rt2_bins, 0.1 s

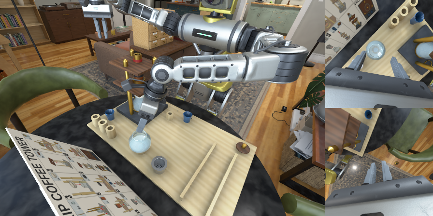R 386 -369 1104, 0 0 -100, 66 -75 0, 17. L 537 28 921, 18 -26 -95, -84 -55 -1, 70. Base. Camera 792 312 1296, -61 -47 -64, -64 77 4

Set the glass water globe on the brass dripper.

0 128 128 128 128 128 128 215 130 128 120 127 129 133 92 128 128 128
